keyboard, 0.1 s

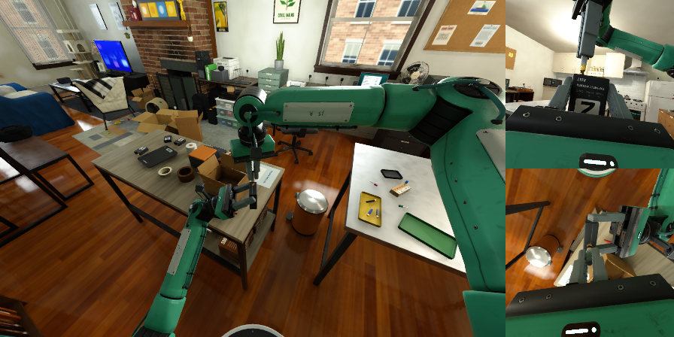R 0 346 377, 2 100 0, -96 2 -27, 9. L -5 405 362, 86 -51 -2, -1 1 -100, 54. Base. Head 0 40. Camera 710, 0 65 76, 100 0 0

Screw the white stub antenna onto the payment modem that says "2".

R> e13 x2 L> x10
